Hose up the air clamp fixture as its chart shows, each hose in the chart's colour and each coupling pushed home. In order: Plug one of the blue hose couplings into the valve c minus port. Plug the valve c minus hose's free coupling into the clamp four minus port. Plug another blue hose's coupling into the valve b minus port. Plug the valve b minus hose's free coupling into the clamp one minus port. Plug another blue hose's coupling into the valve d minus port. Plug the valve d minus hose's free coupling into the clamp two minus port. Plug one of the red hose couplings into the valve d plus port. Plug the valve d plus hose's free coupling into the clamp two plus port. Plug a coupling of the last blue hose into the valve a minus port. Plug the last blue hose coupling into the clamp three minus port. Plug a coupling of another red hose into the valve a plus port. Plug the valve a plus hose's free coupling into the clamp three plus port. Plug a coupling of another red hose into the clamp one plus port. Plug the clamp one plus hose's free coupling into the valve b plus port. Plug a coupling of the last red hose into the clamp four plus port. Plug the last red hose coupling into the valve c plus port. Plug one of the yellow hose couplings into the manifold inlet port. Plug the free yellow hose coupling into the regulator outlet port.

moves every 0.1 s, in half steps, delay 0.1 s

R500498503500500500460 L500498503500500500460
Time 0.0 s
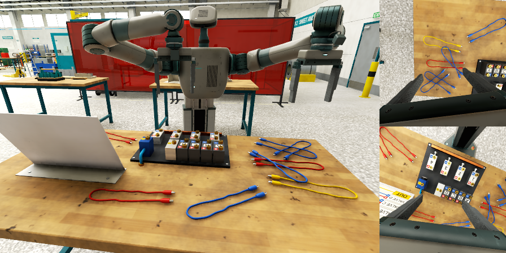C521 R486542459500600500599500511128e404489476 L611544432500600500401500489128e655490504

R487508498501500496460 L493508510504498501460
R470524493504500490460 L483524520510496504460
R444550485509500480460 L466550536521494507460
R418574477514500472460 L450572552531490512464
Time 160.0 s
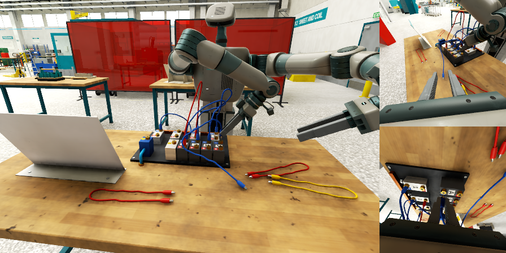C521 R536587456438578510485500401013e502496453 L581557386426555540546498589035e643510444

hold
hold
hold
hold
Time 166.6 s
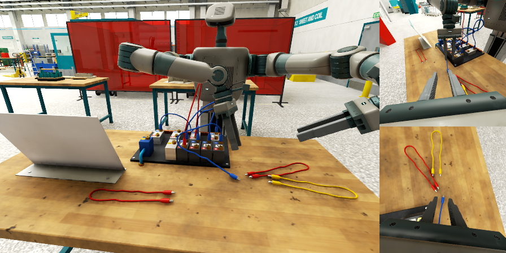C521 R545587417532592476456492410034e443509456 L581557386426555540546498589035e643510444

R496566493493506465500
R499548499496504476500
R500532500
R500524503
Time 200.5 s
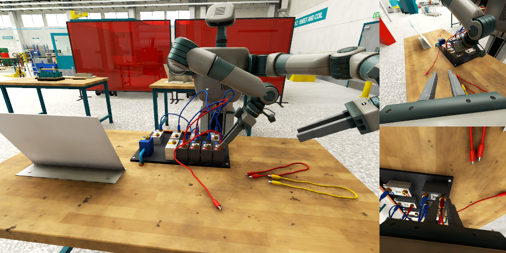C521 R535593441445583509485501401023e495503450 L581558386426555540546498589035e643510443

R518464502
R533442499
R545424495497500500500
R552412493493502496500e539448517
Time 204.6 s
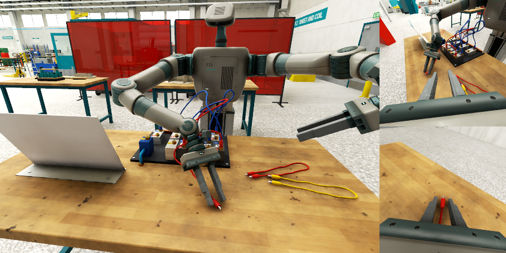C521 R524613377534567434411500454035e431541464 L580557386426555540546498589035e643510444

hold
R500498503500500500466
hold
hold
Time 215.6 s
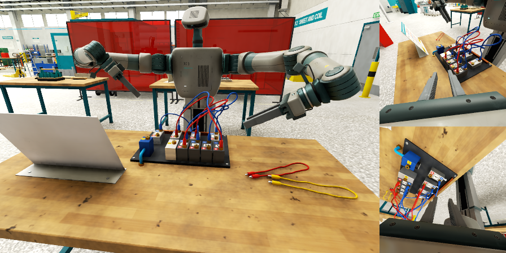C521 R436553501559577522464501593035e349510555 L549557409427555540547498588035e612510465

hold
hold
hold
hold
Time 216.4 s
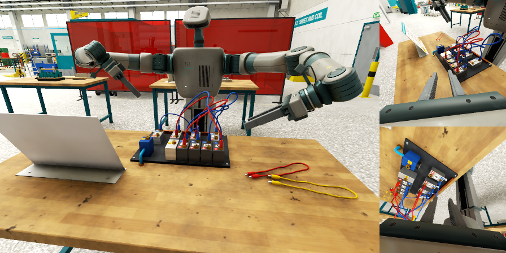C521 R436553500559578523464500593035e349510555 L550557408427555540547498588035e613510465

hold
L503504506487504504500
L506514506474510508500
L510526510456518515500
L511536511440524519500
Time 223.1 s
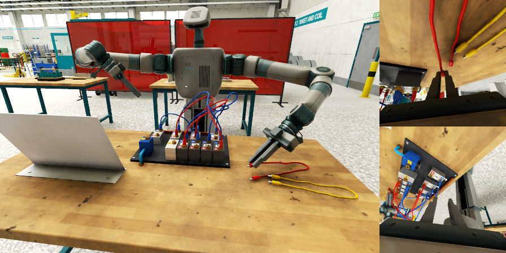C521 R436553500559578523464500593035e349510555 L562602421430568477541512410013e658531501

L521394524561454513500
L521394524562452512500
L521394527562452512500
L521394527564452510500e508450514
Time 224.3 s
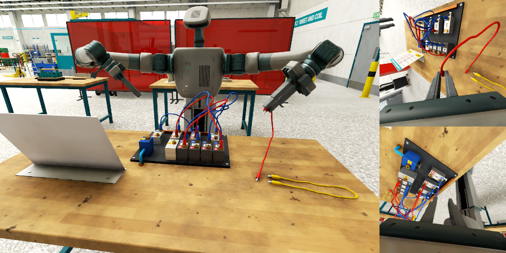C521 R436553500559578523464500593035e349510555 L573550434432573494570568521013e664507511

L555432573562450501500
L557438575562450498500
L559440577562450498500e521490550
L556448577562448495500
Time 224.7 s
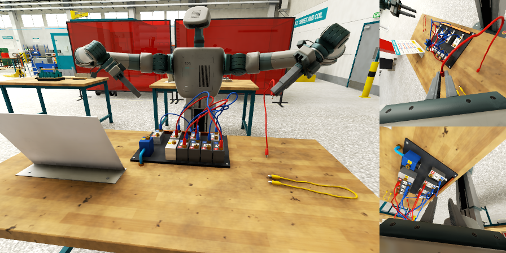C521 R436553501559578523464500593035e349510555 L583537445432574500557552564013e668505519

L550462574561448493500
L539500568558452493500
L526542558555456493500
L511588548545464495500
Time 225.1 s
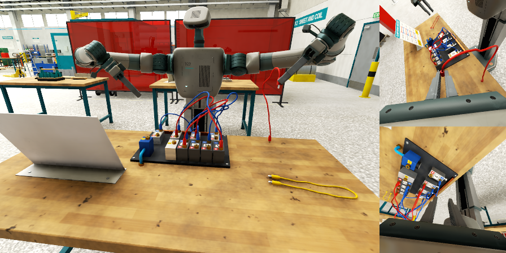C521 R436553501559578523464500593035e349510555 L592531458434575505533523592013e672505527

L500620542531474495500
L490638538517486497500
L483642537507494499500
L463632536
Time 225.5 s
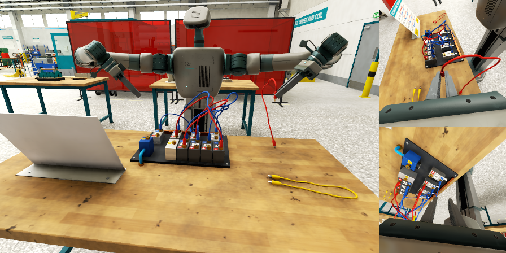C521 R436553500559578523464500593035e349510555 L593549465435575510517501599013e674513533

L440618533
L411600532e492502474
L388584529e485490450
L372570527e477480431
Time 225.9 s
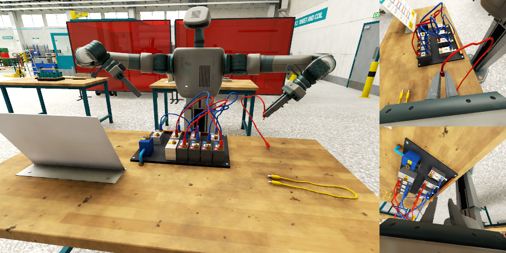C521 R437553501559578523464500593035e349510555 L584571471435575511516500599013e675517534

L364558527
L357540526
L354522523
L357510520
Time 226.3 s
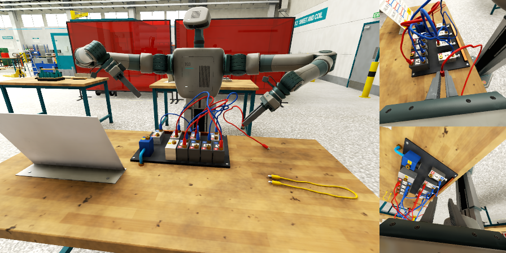C521 R436553500559578523464500593035e349511555 L561583475435575511516500599013e669513520

L368506517
L397516515
L429530511
L462536507
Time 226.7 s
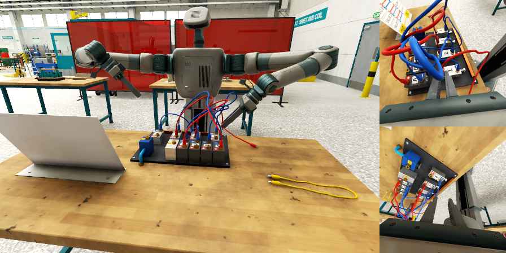C521 R436553500559578523464500593035e349511555 L539585478435575511516500599013e658509501

L484534504e478504472
L496522501e487502484
hold
hold
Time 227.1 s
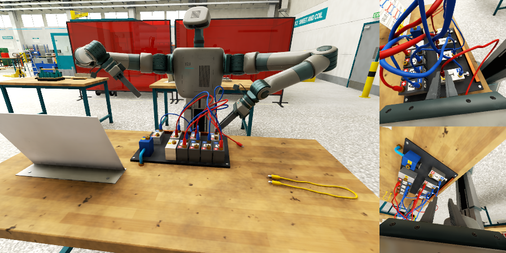C521 R436553500559578523464500593035e349510555 L534591479434575511516500599013e653509495

hold
L501498501
hold
hold
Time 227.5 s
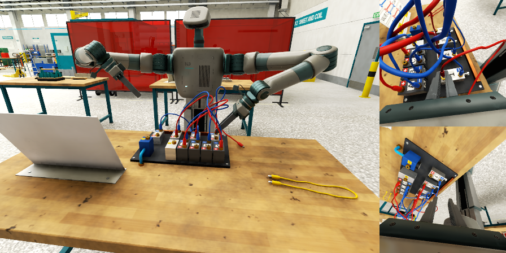C521 R436553501559578523464500593035e349510555 L534592479435575510516500599013e653509495

hold
hold
hold
hold
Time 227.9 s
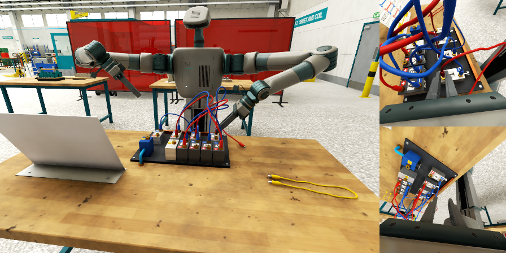C521 R436553501559578523464500593035e349510555 L534592478435575510516500599013e653509495

hold
hold
hold
hold
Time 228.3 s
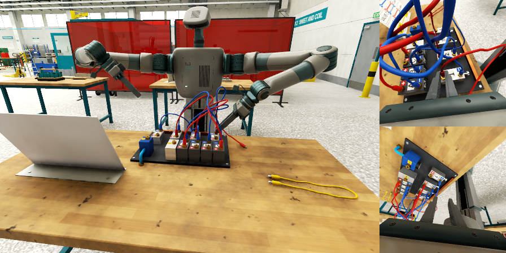C521 R436553501559578523464500593035e349510555 L534592478435575510516500599013e653509495

hold
hold
hold
hold
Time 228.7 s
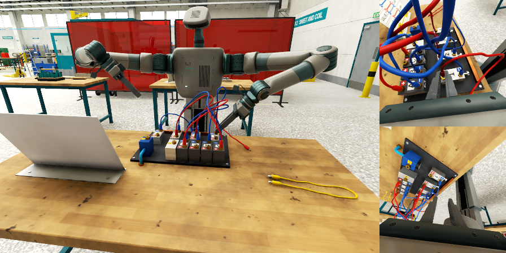C521 R436553501559578523464500593035e349510555 L534592478435575510516500599013e653509495

hold
hold
hold
hold
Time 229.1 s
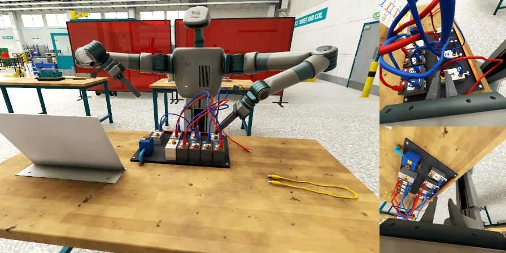C521 R436553501559578523464500593035e349510555 L534592478435575510516500599013e653509495

hold
hold
hold
hold
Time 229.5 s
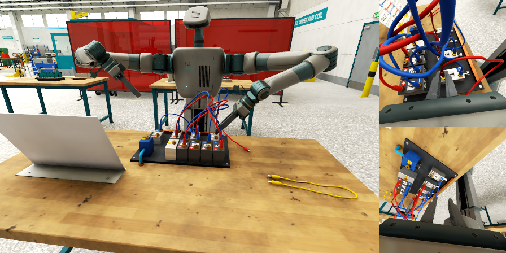C521 R436553501559578523464500593035e349510555 L534592478435575510516500599013e653509495

hold
hold
L500502503
L501508501
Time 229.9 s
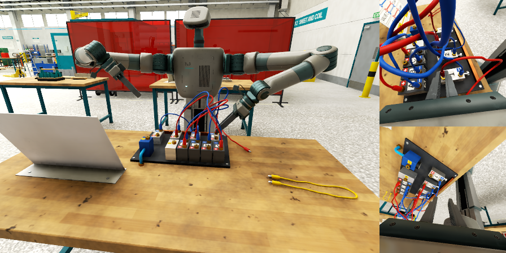C521 R436553501559578523464500593035e349510555 L534592478435575510516500599013e653509495

L503514503
L503516503
L500516503
L500514503
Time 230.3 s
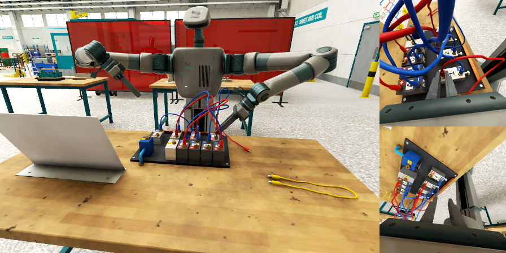C521 R436553500559578523464500593035e349510555 L534594479435575510516500599013e653510495

hold
hold
hold
hold
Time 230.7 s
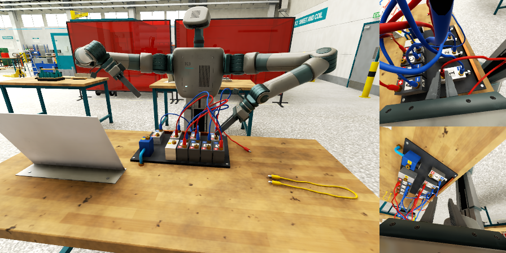C521 R436553501559578523464500593035e349510555 L534595479434575510516500599013e653511494

hold
hold
hold
L503508503
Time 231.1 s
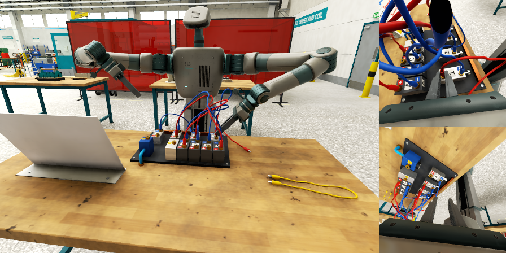C521 R436553501559578523464500593035e349510555 L534595479434575510516500599013e653511494

L503514503
L503520503
L503522503
L503524503
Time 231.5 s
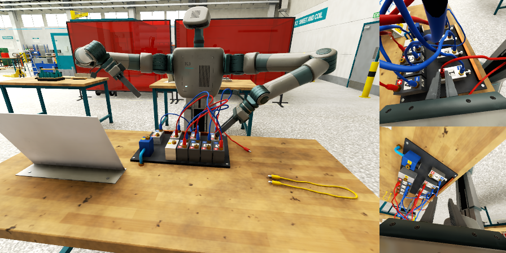C521 R436553501559578523464500593035e349510555 L534597479434574510516501599013e653512494

L503526503
L503526503
L504518501
hold
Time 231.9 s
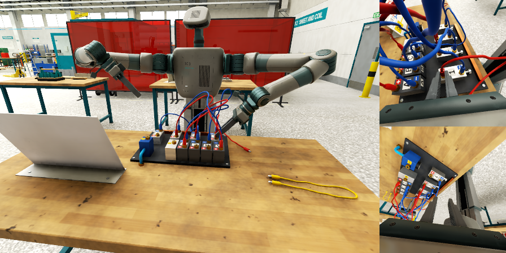C521 R436553501559578523464500593035e349510555 L534598479433574510516501599013e653513494

hold
L504508501
L504500501500500494510
L504498501500500494509
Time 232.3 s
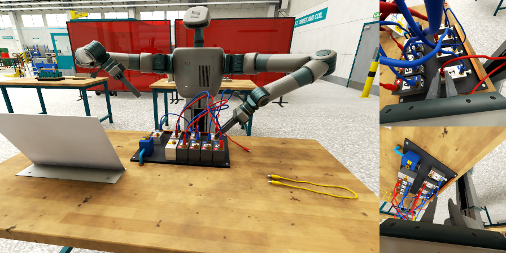C521 R436553501559578523464500593035e349510555 L534598479433574510516500599014e653514494

L501494501
hold
L503494503
L513482502
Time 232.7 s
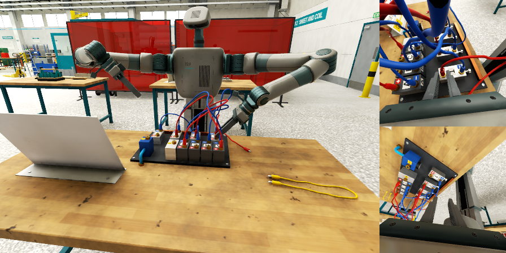C521 R436553501559578523464500593035e349510555 L534598479435575511516500599022e652513493

L525468497
L545446495
L561428493
L572414494
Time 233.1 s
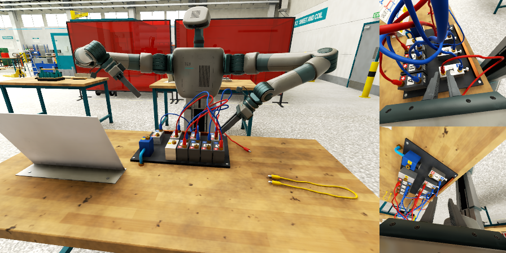C521 R436553500559578523464500593035e349510555 L539592478435575510516500599022e656511498

L576408492499500501508
L581410488
L588414484
L602422478e536500577
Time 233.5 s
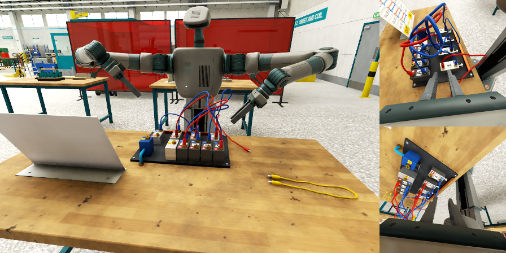C521 R436553501559578523464500593035e349510555 L552577475435575509515501599030e666510513

L615432471
L628440464
L635444460
L640448457
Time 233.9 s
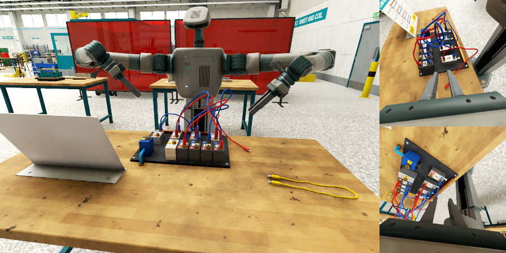C521 R436553501559578523464500593035e349510555 L572565470434575509515501599030e672512526

L640448457
L640450457501500499500
L640450457
L633448459e497484497
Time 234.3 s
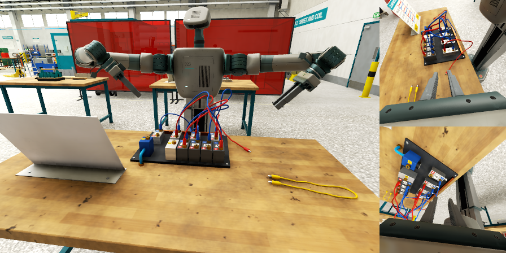C521 R436553500559578523464500593035e349510555 L596556462434574510515501599030e675514533

L621450463
L594454472
L565462481
L535474490
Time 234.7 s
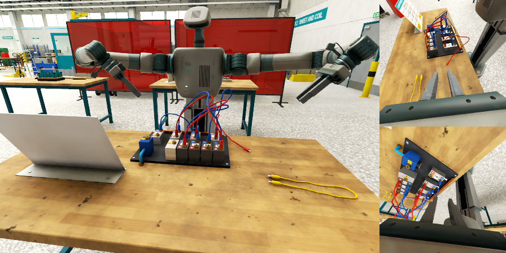C521 R436553500559578523464500593035e349510555 L616548456434574510515501599030e674512533

hold
hold
hold
hold
hold
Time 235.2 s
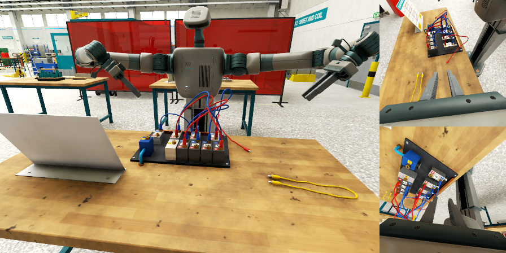C521 R436553500559578523464500593035e349510555 L619546455435575510515500599030e674511532

L499498501
L497498500
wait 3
R513478499492496500492
R531456495484490498500
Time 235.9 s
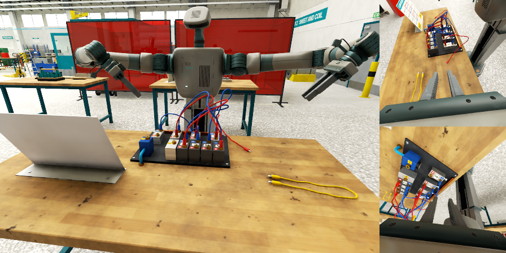C521 R436553500559578523464500593035e349510555 L619546455435575510515500599030e674510531

R559432489472482500500
R584424485463476500500
R612434480458470500500
R632452474455468500500e543446404
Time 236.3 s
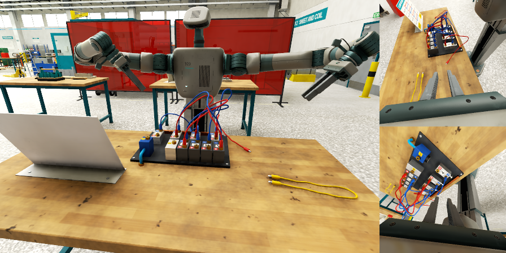C521 R445544498557580517456513589027e351506549 L619546455435575510515500599030e674510531

R647474473453466501500e557440390
R654486472453466501500e572438382
R659494470453466504500e590436372
R661496470453466504500e604434372
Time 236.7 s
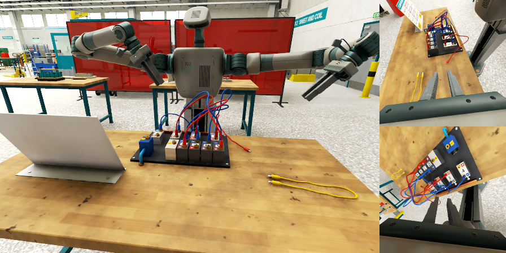C521 R469538493553584505439534572027e360495531 L619546454435575510515500599030e674511531

R661496470453466507500
R660496472455464508500
R660496472455464508500
R659498473455464511500
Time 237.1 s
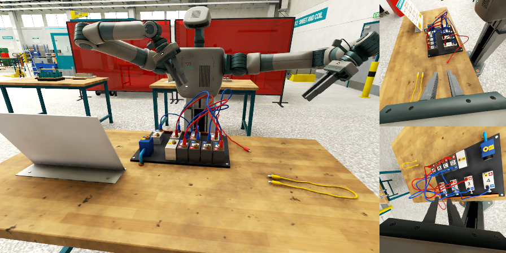C521 R497537487549587493424546546027e380483509 L619546454435575510516500599030e674510531

R656506473456464512500e670440417
R649520474456466515500
R635548477457466517500
R619574478456466518500
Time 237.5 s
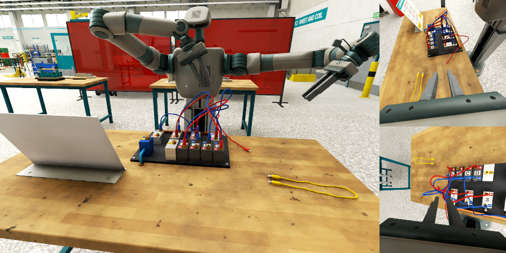C521 R524539482545588481413547516027e409472493 L619546454435575510516500599030e674511531

R606600480457464519500
R596618481459464521500e660530452
R592628482462464524500e664540459
R591630484460466525500e670548467
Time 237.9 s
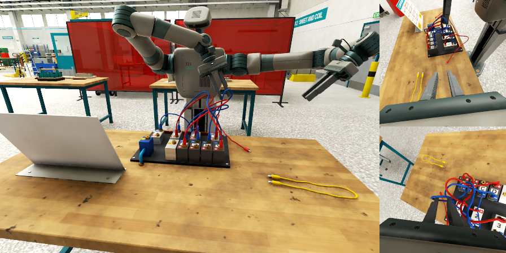C521 R544554478539587469408537486027e437473484 L619546455435575510515500599030e674511531

R591630484462466527500e673558479
R589632485462466529500e673564490
R586628485463466531500e664580499
R579622487464468532500e636616493
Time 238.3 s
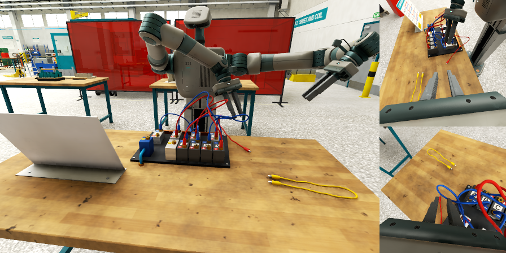C521 R560577475533585458409516461027e466481479 L619546455435575510515500599030e674510531

R562604486467470529500e600630491
R543586489473474527500e567628491
R520564492479482518500e533608490
R504548496486488511500e510594490
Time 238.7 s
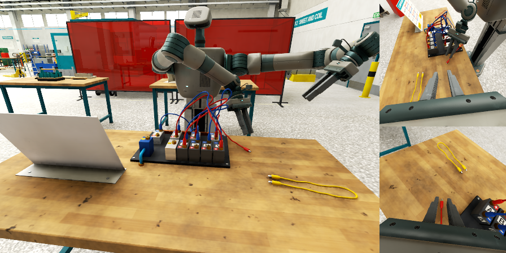C521 R572596473526581448418491444027e486500478 L619546454434575510515500599030e674510531

R497532497e497572491
R496522499497498503500e493554493
R496512499e497536497
hold
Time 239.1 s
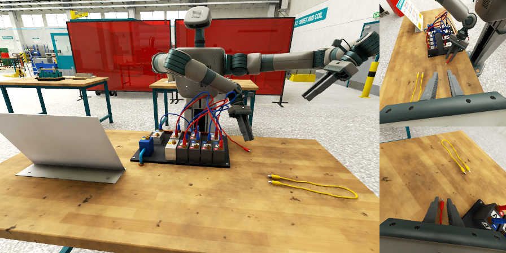C521 R573603472525579445422483440027e486513477 L619546455435575510516500599030e674510531

hold
hold
hold
hold
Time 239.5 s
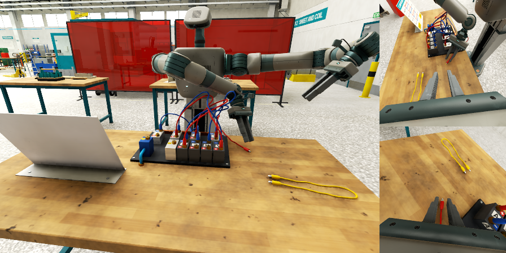C521 R573604472525579445422483440027e486515476 L619546455434575510515500599030e674510531

R496498501
R494498503
hold
hold
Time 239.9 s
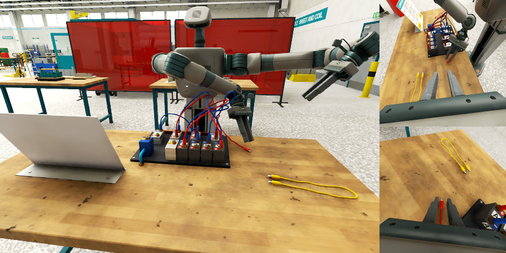C521 R572604472525580445422483440027e485515476 L619546455434575510515500599030e674510531

hold
R497510500494498489500
R494522497489496480500
R492538497489496474500
